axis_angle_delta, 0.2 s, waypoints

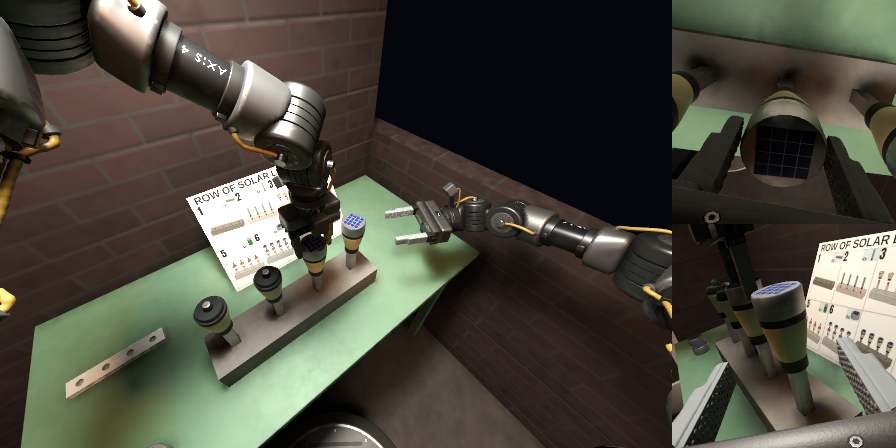R 553 -158 221, -11 99 -7, 99 11 0, 80. L 475 42 247, 0 0 -100, 52 -85 0, 62. Base. Camera 131 -2 659, 70 -1 -71, -2 -100 0

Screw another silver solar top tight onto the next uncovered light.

right position: 0.0 0.0 0.0
left position: 0.0 0.0 0.0; rotation: -0.01 -0.01 -1.00 0.2; gripper: 7.2
base: 0.0 0.0 0.0
